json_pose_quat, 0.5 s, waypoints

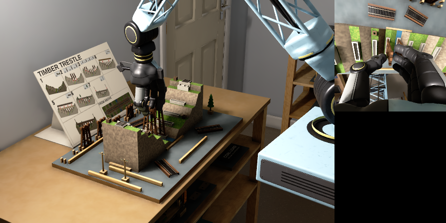R 693 29 165, 3 -13 -99, 20 -97 13, 17, tips 0 -21 176, 30 19 178, 0 19 178, -30 19 178. Base. Camera -278 1166 834, 56 -72 -42, -79 -61 -1
{"arm": {"position": [0.693, 0.029, 0.165], "rotation": [0.067, 0.993, 0.102, 0.008], "gripper": 0.017, "thumb": [0.000, -0.021, 0.176], "index": [0.030, 0.019, 0.178], "middle": [0.000, 0.019, 0.178], "ring": [-0.030, 0.019, 0.178]}, "base": [0.000, 0.000, 0.000]}

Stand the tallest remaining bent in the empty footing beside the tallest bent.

{"arm": {"position": [0.703, 0.017, 0.200], "rotation": [0.065, 0.987, 0.145, 0.010], "index": [0.030, 0.018, 0.178]}}
